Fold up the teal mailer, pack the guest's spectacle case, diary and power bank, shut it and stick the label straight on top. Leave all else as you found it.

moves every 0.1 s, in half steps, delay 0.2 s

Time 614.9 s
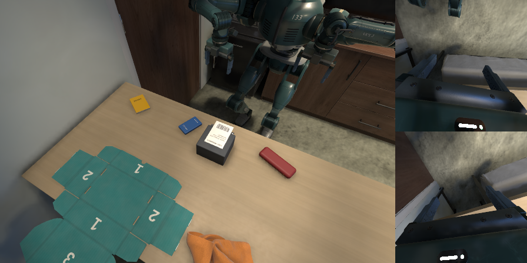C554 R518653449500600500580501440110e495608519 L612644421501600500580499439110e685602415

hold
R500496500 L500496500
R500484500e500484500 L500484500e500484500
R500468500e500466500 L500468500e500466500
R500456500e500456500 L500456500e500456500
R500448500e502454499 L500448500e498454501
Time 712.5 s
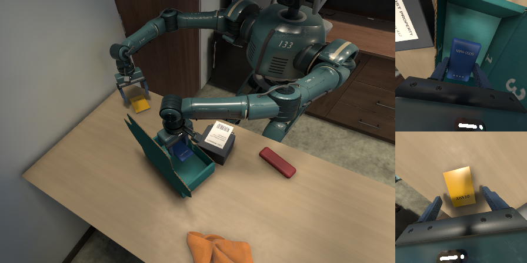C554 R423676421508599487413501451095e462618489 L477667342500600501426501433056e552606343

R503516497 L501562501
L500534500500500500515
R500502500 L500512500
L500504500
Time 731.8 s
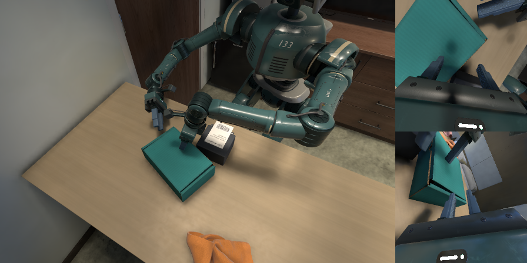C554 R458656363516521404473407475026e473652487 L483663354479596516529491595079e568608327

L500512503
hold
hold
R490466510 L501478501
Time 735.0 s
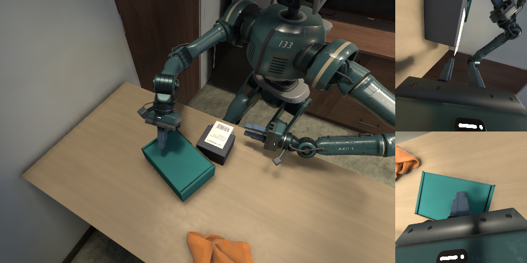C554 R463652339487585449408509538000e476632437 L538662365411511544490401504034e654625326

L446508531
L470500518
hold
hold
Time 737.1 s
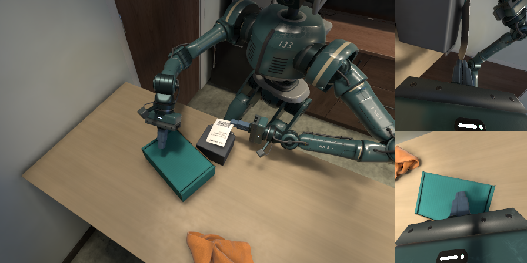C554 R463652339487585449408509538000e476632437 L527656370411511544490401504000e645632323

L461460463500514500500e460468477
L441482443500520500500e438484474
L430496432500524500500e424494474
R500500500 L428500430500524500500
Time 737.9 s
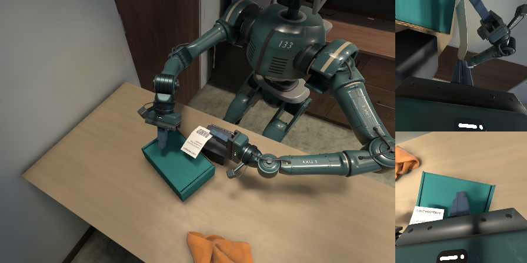C554 R463652339487585449408509538000e476632437 L502648346427510568492401507000e615625314

L451520450500504500500
L479510479
hold
hold
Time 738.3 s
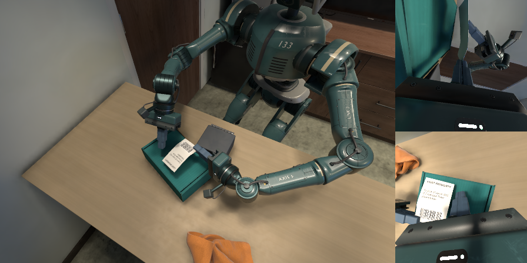C554 R463652339487585449408509538000e476632437 L492651337432511572492401507000e600628316

L503522500
R503502494 L504542501
R523504466500502500500 L503550503
R544508439 L503546503
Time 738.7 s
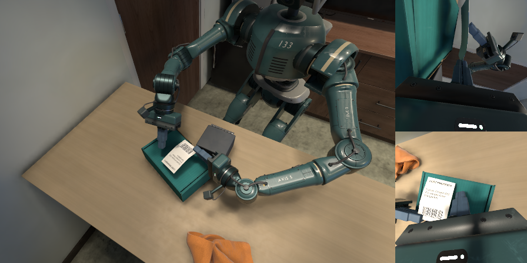C554 R463652338487585449408509538000e476632437 L493656337431511572492401507000e600630316

R547526437 L501530501
R536538451 L500510500
R520528475
hold
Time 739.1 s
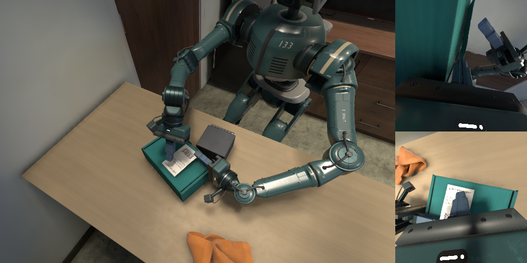C554 R472657326486585449408509539000e484630426 L493662337431510572492401507000e600633317

R500500500
hold
R499502499
R500514500
R500526500
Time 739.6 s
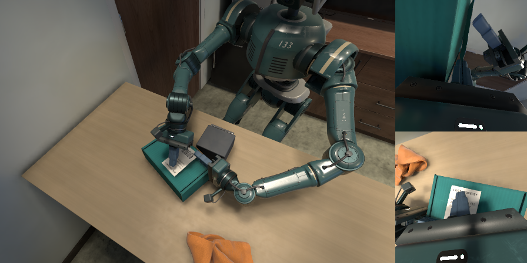C554 R473659325486585449408509539000e485631426 L493662337431511572492401507000e600633317

R499534501
R499532501
R500528500
L501502501500502500500
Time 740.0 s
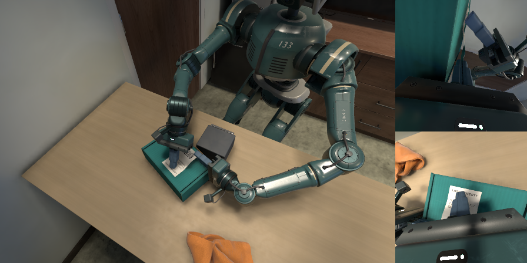C554 R473662325486584448408509539000e485633427 L493662337431511571492401507000e599633317

hold
hold
L500500500501502501516
hold
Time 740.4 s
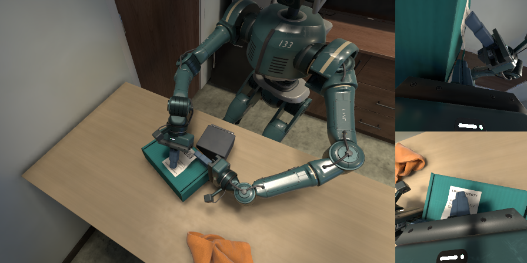C554 R473662325486584447408509539000e485633427 L493662337431511571492401507000e599633317

hold
hold
L500502497
L503498497
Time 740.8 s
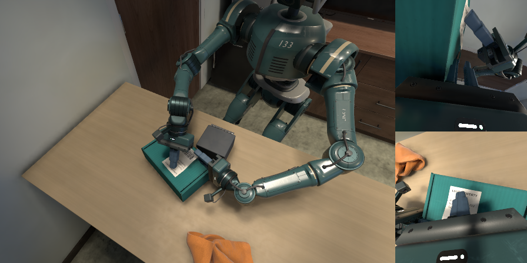C554 R473662325486584447408509539000e485633427 L493662338431510572492401507016e599633317

L508494500
L525494503e528484492
L547492502500500500529e550482490
L562468480
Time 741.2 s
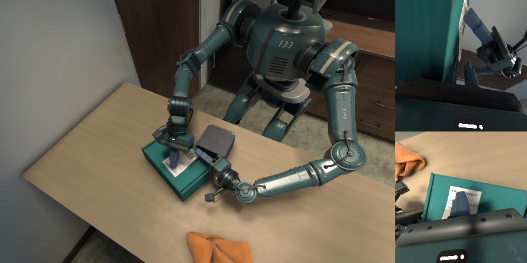C554 R473662325486584447408509539000e485633427 L495661338431510572492401507016e603632316

R500524500 L571438458
R501508501 L570416448
R504490504 L560416452
R524488521 L534446472
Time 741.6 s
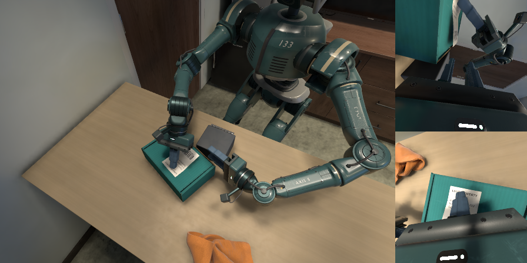C554 R473662325486584448408509539000e485633427 L509651332431511571492401507040e618624314

R541494536
R530518527
R511526511
R503504503e503508500 L500500500
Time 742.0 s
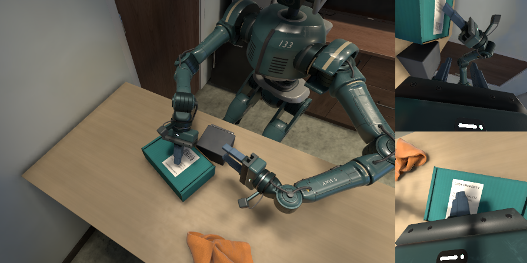C554 R479662330486585449408509539000e482636431 L515641327431511572492401507045e622622314

R507488507
R524486521
R539494534
R531516526 L500500500
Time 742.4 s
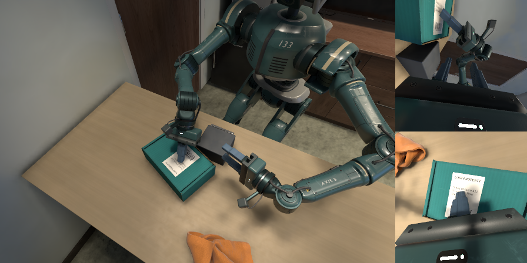C554 R480661332486585449408509539000e482637432 L515641327431510572492401507045e622622314

R511528511
R503522503
R501512501
R501486501
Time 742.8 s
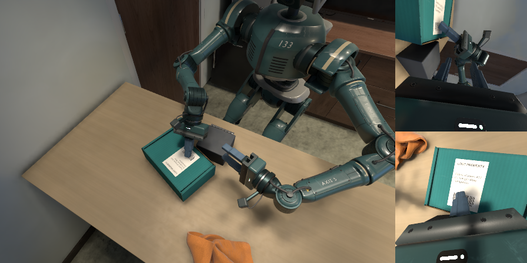C554 R485663336486584448408509539000e481640435 L515641327431510572492401507045e622621314

R499454504504500499540
R482424521500500500540
R463418548500500500540
R445428569500500500533
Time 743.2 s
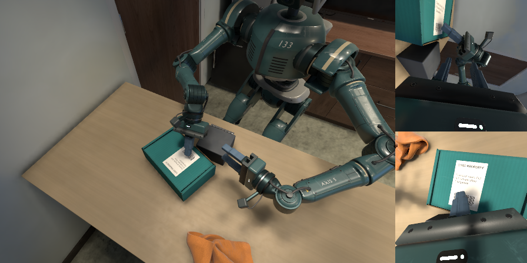C554 R485656337486585449408508539007e479636435 L515641327431510572492401507045e622622314

R435440582
R432448587e463492568
R437452582
R462472549
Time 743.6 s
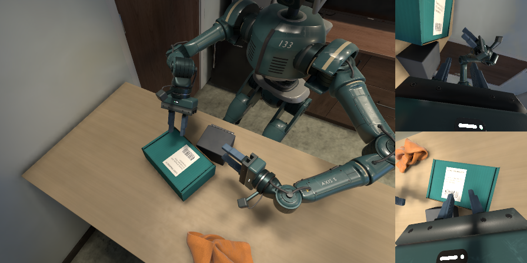C554 R473641353486585449408508539043e470632448 L515641327431510572492401507045e622622314

R487490516
hold
hold
hold
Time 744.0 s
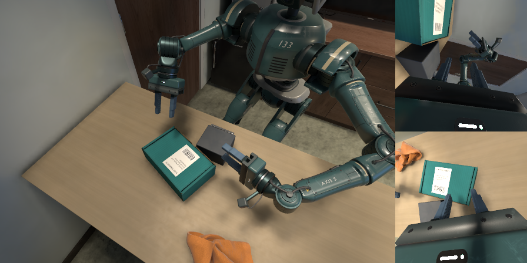C554 R466636362486585449408508539045e468630453 L515641327431510572492401507045e622622314

hold
hold
hold
hold
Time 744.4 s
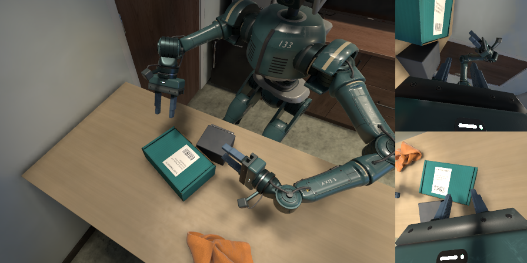C554 R466636362486585449408508539045e468630453 L515641327431510572492401507045e622622314

hold
hold
hold
hold
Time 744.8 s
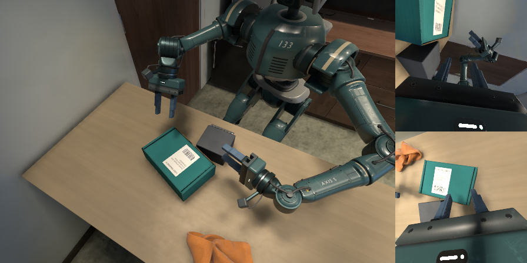C554 R466636362486585449408508539045e468630453 L515641327431510572492401507045e622622314

done
